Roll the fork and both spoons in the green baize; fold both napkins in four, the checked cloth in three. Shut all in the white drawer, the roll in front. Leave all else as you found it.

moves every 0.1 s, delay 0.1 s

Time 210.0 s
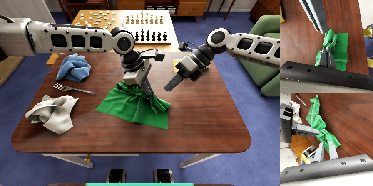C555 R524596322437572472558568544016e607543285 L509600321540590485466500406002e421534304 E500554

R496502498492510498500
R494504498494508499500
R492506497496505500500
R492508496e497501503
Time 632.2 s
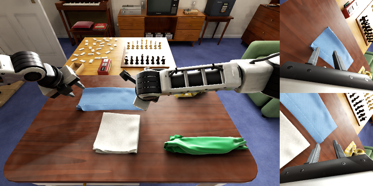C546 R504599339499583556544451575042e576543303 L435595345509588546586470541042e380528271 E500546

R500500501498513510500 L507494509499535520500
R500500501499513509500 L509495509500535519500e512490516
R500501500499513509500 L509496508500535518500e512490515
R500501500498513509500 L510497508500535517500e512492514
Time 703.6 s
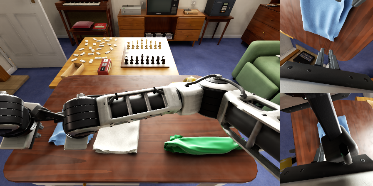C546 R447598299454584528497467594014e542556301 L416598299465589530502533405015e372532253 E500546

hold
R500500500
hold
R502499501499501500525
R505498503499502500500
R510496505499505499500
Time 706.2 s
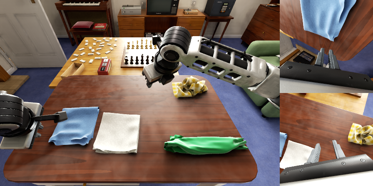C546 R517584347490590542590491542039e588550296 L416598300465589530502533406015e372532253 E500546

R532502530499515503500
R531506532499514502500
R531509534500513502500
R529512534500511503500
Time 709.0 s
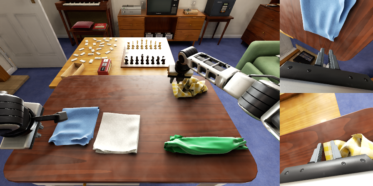C546 R547619385500593536600503494027e573559299 L416598300465589530502533406015e372532253 E500546

R500502500
R500503500
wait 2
R500503500500500500497
hold
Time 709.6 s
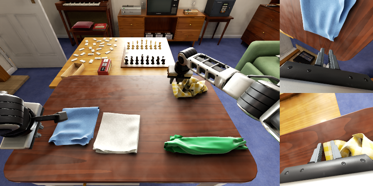C546 R547619385500593536600502494028e573559299 L416598300465589530502533406015e372532253 E500546

R500502500500500500497
hold
R500502500499500500497
hold
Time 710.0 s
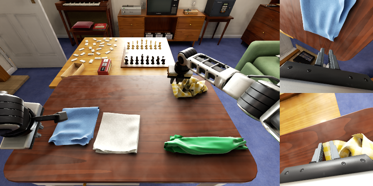C546 R547619385500593536600502494019e573559299 L416598300465589530502533406015e372532253 E500546

R499502500500500501497
hold
R500502499500500500497
hold
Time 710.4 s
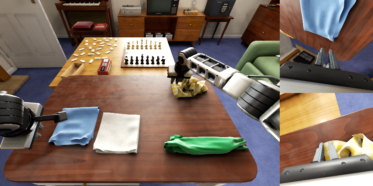C546 R547619386500593536600502494013e573559299 L416598300465589530502533406015e372532253 E500546

R500502499499500500497
hold
R500502500500500500497
hold
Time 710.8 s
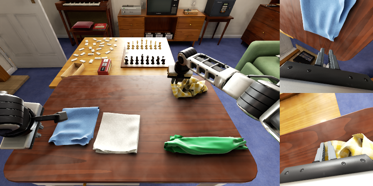C546 R547619385500593536600502494005e573559299 L416598300465589530502533406015e372532253 E500546

R500502500500500501497
hold
hold
hold
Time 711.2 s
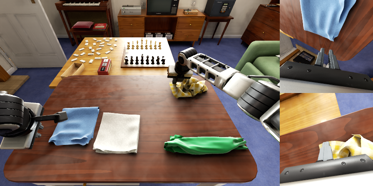C546 R547619385499593536600503494000e573559299 L416598300465589530502533406015e372532253 E500546

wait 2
R500501500499500499500
R500500500499499498500
R499498500500497497500
R499496500500497497500
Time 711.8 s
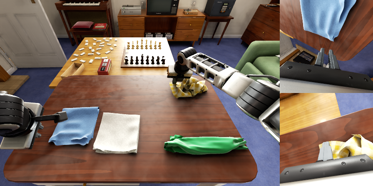C546 R547619385501594535600501496000e573558299 L416598300465589530502533406015e372532253 E500546

R500495500500497498500
R500496500500498498500
R500498500500499499500
hold
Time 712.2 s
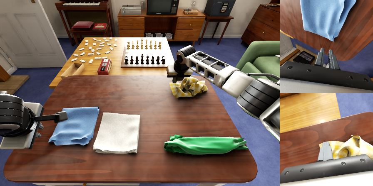C546 R547617385503593536600497499000e573558299 L416598300465589530502533406015e372532253 E500546

hold
hold
R499501500500500500534
R498501500
R497500499
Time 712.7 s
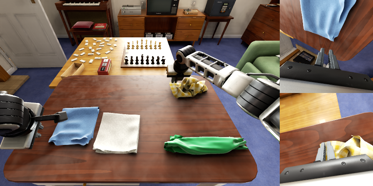C546 R546617385502593536600498500022e573558299 L416598300465589530502533406015e372532253 E500546

R496500499
R496500499
hold
R499500500
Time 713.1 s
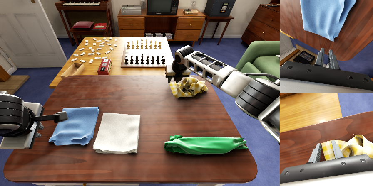C546 R545617385503593536600497500034e572558300 L416598300465589530502533406015e372532253 E500546

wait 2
R500501500
R500502500
R500504500
R500505500
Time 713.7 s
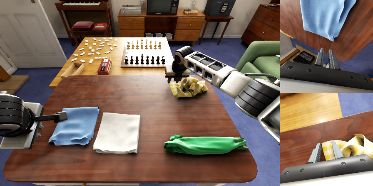C546 R545618385502593536600498500034e572558300 L416598300465589530502533406015e372532253 E500546

R500505500
R500503500
hold
hold
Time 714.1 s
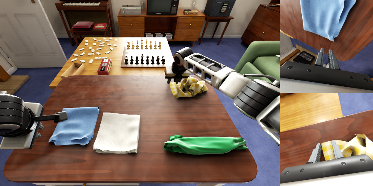C546 R545619385502593536600498500034e571558300 L416598300465589530502533406015e372532253 E500546

hold
R500503500
R500503500500500501500
hold
R500502500500499501500
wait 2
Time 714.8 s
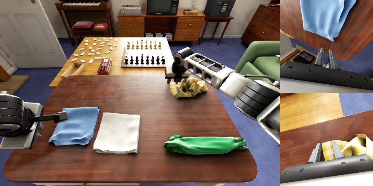C546 R545619385501593536600499500034e572559299 L416598300465589530502533406015e372532253 E500546

R500502500500500500496
hold
R500502500499500501496
hold
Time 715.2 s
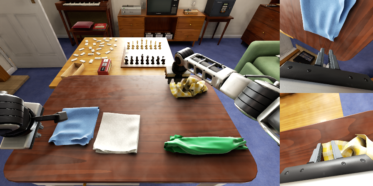C546 R544619385501593536600499500026e572559299 L416598300465589530502533406015e372532253 E500546

R500502500500500500496
hold
R500502499500500500496
hold
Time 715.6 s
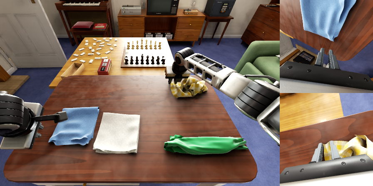C546 R544619385501593536600499500023e572559299 L416598300465589530502533406015e372532253 E500546

R500502500500500500496
hold
R500503500499500500496
hold
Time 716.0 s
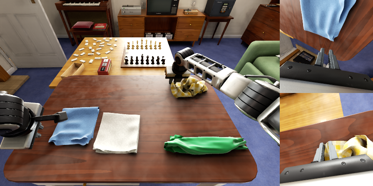C546 R544619385501593536600499501011e572559299 L416598300465589530502533406015e372532253 E500546

R500502500500500500497
hold
R500503499500500500497
hold
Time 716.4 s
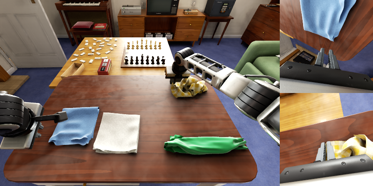C546 R544619385501593536600499501006e572559299 L416598300465589530502533406015e372532253 E500546

hold
hold
R501500499
R501497499 L501499502500500499500
R501492500 L501497503500500498500
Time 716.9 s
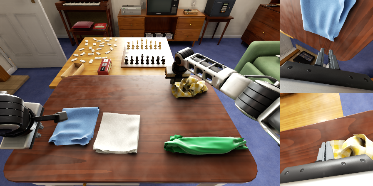C546 R545619385501593536600499501002e572559299 L416598300465589530502533406015e372532253 E500546

R501486500 L501496505501499497500
R502481499 L502496507501499496500
R502478499 L504495510501499494500
R503473498e511488501 L505494512502499493500
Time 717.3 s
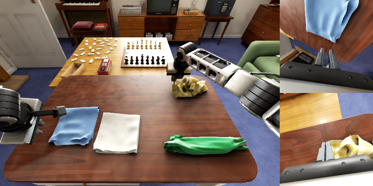C546 R545612385501593536600499501002e574557299 L417596302469590530505533406015e372532252 E500546

R503469497e512486501 L506492512502499491500
R504466495501500501500e515488499 L509491512502499490500
R504464495502500501500e515488498 L511490513503499488500
R505462493502500500500e515487498 L513490514503499487500
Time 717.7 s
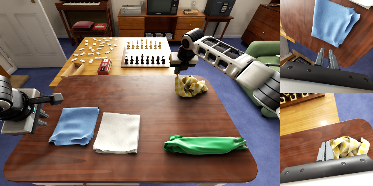C546 R547598383500593537600500500002e580552299 L420592308481593533511535407015e371531250 E500546

R505460492502500500500e515485498 L515489514504498486500
R506459491502500500500 L516488514504498485500
R506458491502500500500 L517487514504498484500
R505457491503500500500 L517487513503498484500
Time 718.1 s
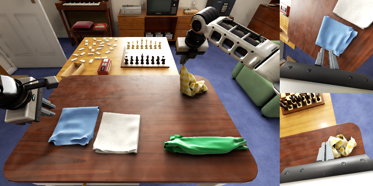C546 R549578379500591541600499501002e588544298 L428587314503592538523536410015e371530247 E500546

R505458491503500500500 L517487513503498484500
R504459490502500501500 L517487513504499484500
R502459490502499501500 L517487512504498484500
R499459490503499500500 L517488510504498484500
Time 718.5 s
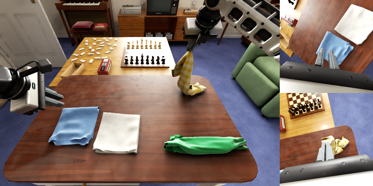C546 R551562375499590544600500501002e591539297 L434582319522588543533535412015e371530246 E500546

R497460489503498500500 L518489509504498484500
R495461489502498500500e502481500 L518489507504498484500
R494462489502498500500 L518489506504498484500
R492462488502497501500 L518489505504498484500
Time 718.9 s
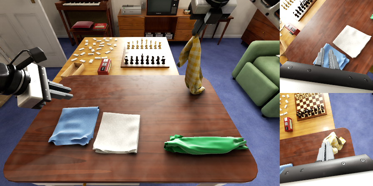C546 R549543370498587548600500504002e592530297 L443576323542576549545530416015e370531244 E500546

R491462488502497501500 L518490505503499484500
R491461489503497500500 L518490505503499484500
R491462489503498500500 L518489506504498484500
R490463488502497501500e496477499 L518489504504498484500
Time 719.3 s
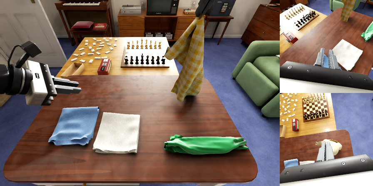C546 R545526365495585552600501508002e590523297 L451571326557562554553522418015e370531244 E500546

R490464488502497501500e497472497 L518490504504498485500
R489466489502497500500e496472496 L518491503503498485500
R487469489502497500500e495473495 L518492503503499486500
R484470489502497500500e492476496 L518493502503499487500
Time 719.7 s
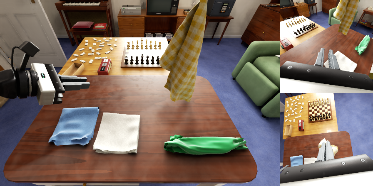C546 R541513360493584554599501512002e589514296 L458568327567547558559514420015e370532245 E500546

R483471489502496501500e492477496 L518493501503498488500
R483473489502496501500e492477495 L518493501503498489500
R483475489501496500500e490479495 L519494500503499489500
R483477489501497500500 L518495499502499489500
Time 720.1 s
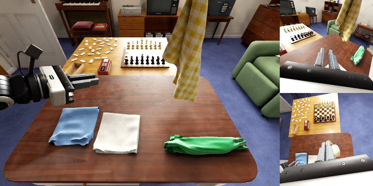C546 R533499355489582556598501518002e584501294 L467565328573530561563507422015e371536250 E500546

R484479490501497500500e490484496 L515495500502499490500
R487483492501497501500e493484494 L512496500502499492500
R491486494501498501500e495488495 L509497500501499494500
R494491496501499500500 L506498501501499496500
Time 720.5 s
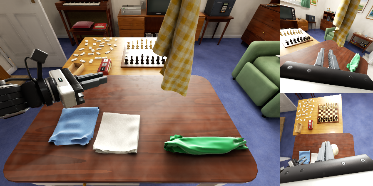C546 R528492351486582556598501522002e581496292 L472563327575520563564501423015e372542251 E500546

R496494498 L503498501
R498497499 L501499500500500499500
L501499500500500499500
L500500500
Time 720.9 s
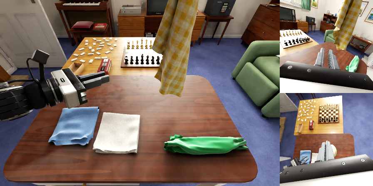C546 R526490350486581557598501522002e580494291 L473562328575517563564499423015e373546251 E500546

hold
hold
E500496
E500479
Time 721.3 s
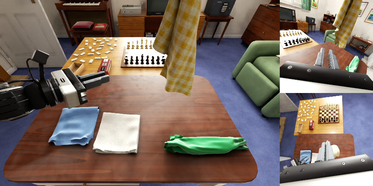C546 R526490350486581557597501522002e580494291 L473562328575517563564499424015e373546251 E500546

E500457
E500443
E500449
hold
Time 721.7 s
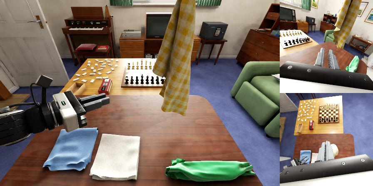C534 R526494349486581557598501522002e580498290 L473567326575517563564499423015e373550250 E500534

hold
hold
hold
hold
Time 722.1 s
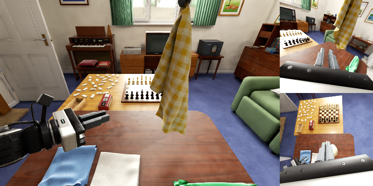C532 R526495348486581557598501522002e580499289 L473568326575517563564499423015e373552249 E500531

hold
hold
hold
hold
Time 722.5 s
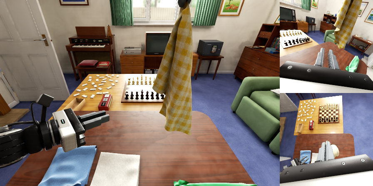C532 R526495348486581557598501522002e580499289 L473568326575517563564499423015e373552249 E500531

hold
hold
hold
hold
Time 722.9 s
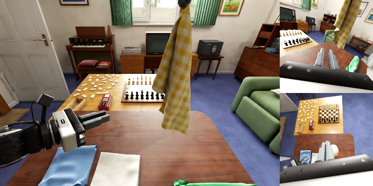C532 R526495348486581557598501522002e580499289 L473568326575517563564499423015e373552249 E500531

hold
hold
hold
hold
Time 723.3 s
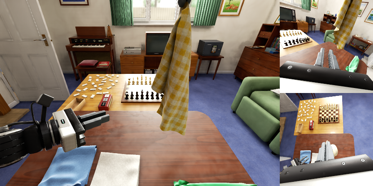C532 R526495348486581557598501522002e580499289 L473568326575517563564499423015e373552249 E500531

hold
hold
hold
hold
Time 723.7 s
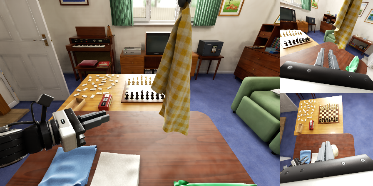C532 R526495348486581557598501522002e580499289 L473568326575517563564499423015e373552249 E500531

hold
hold
hold
hold
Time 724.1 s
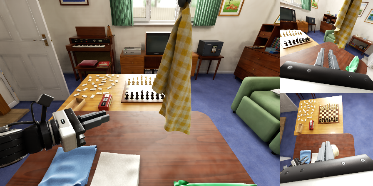C532 R526495348486581557598501522002e580499289 L473568326575517563564499423015e373552249 E500531

hold
hold
hold
hold
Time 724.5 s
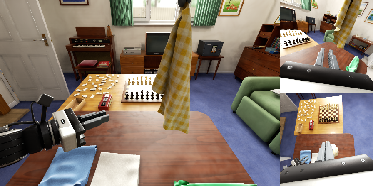C532 R526495348486581557598501522002e580499289 L473568326575517563564499423015e373552249 E500531

hold
hold
hold
hold
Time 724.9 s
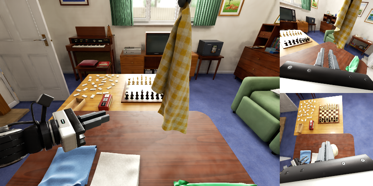C532 R526495348486581557598501522002e580499289 L473568326575517563564499423015e373552249 E500531

hold
hold
hold
hold
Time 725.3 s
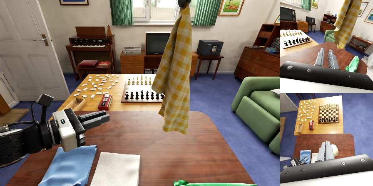C532 R526495348486581557598501522002e580499289 L473568326575517563564499423015e373552249 E500531

hold
hold
hold
hold
hold
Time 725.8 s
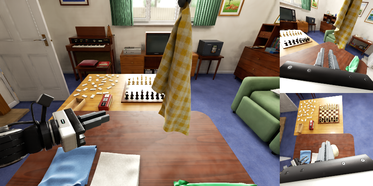C532 R526495348486581557598501522002e580499289 L473568326575517563564499423015e373552249 E500531

hold
hold
hold
hold
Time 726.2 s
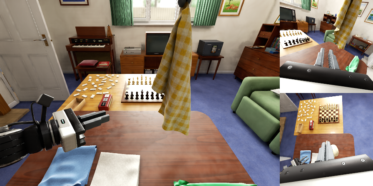C532 R526495348486581557598501522002e580499289 L473568326575517563564499423015e373552249 E500531

hold
hold
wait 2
R499500500500499500500
R499500500500498499500
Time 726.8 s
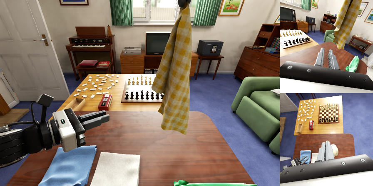C532 R526495348486581557597501522002e580499289 L473568326575517563564499423015e373552249 E500531

R500500500500496499500
R500501499501495498500
R500501499501494498500
R499501499501493497500
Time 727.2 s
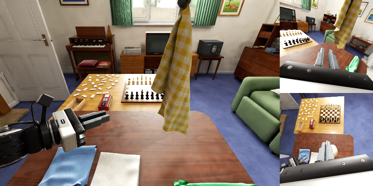C532 R526496348485581557596499528002e580499289 L473568326575517563564499423015e373552249 E500531

R499501499501491496500
R499501498502489496500
R499502498502488495500
R499502498502487495500
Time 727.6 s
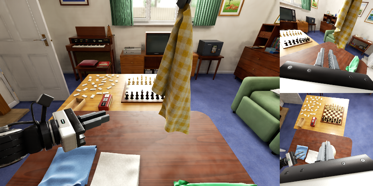C532 R526496347481581556591493542002e581500290 L474568326575517563564499423015e373552249 E500531

R498502498502486495500
R498502498502486494500
R498502497502486494500
R499502497502485494500
